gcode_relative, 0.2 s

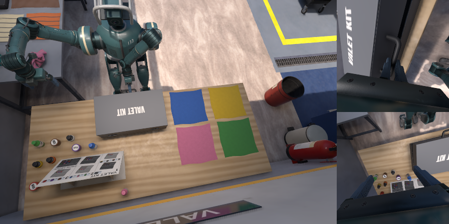R 409 -404 434, 0 0 -100, 0 100 0, 110. L 343 8 124, 57 -1 -82, -82 -1 -57, 12. Base. Camera 912 74 1287, -29 15 -94, 18 98 10

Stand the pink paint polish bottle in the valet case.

T2 G91 G1 X-1.5 Y1.3 Z1.3 A0.2 B0.2 C0.2 S35.7
